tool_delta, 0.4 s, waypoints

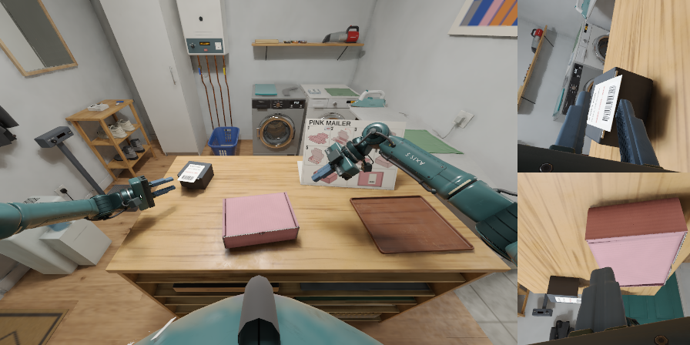R 195 390 437, -63 78 5, 14 17 -98, 0. L -340 462 483, 71 18 68, -1 97 -24, 26. Base. Head 0 40. Camera 572, 0 64 77, 100 0 0

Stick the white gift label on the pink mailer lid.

R500500500500500500500 L471514549500498501500 B500500500
